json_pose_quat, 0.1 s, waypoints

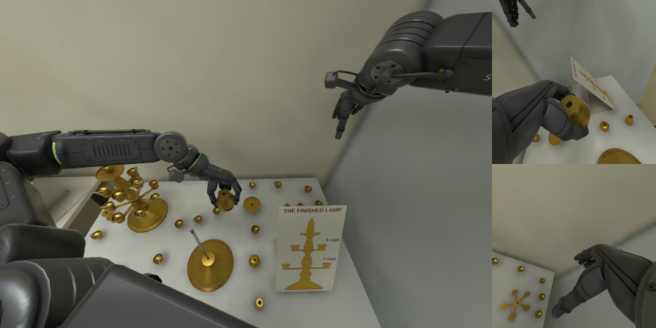R 556 -82 1206, 0 0 -100, 100 0 0, 81, tips 13 -10 103, 18 89 104, 3 90 105, -11 90 102, -24 88 86. L 341 153 1043, -34 -25 -91, -56 83 -2, 36, tips 13 -12 104, 20 -62 105, 5 -58 105, -9 -36 47, -18 -35 43. Base. Camera 131 27 1439, 66 22 -72, 32 -95 0
{"right": {"position": [0.556, -0.082, 1.206], "rotation": [0.000, -0.707, -0.707, 0.002], "gripper": 0.081, "thumb": [0.013, -0.010, 0.103], "index": [0.018, 0.089, 0.104], "middle": [0.003, 0.090, 0.105], "ring": [-0.011, 0.090, 0.102], "little": [-0.024, 0.088, 0.086]}, "left": {"position": [0.341, 0.153, 1.043], "rotation": [0.203, 0.283, -0.935, 0.070], "gripper": 0.036, "thumb": [0.013, -0.012, 0.104], "index": [0.020, -0.062, 0.105], "middle": [0.005, -0.058, 0.105], "ring": [-0.009, -0.036, 0.047], "little": [-0.018, -0.035, 0.043]}, "base": [0.000, 0.000, 0.000]}

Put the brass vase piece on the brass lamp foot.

{"right": {"rotation": [0.000, -0.707, -0.707, 0.001]}, "left": {"position": [0.320, 0.159, 1.057], "rotation": [0.211, 0.176, -0.961, 0.043], "gripper": 0.021, "thumb": [0.015, -0.039, 0.098], "index": [0.018, -0.047, 0.101], "middle": [0.005, -0.044, 0.100], "ring": [-0.008, -0.035, 0.047]}, "base": [0.001, 0.000, -0.001]}
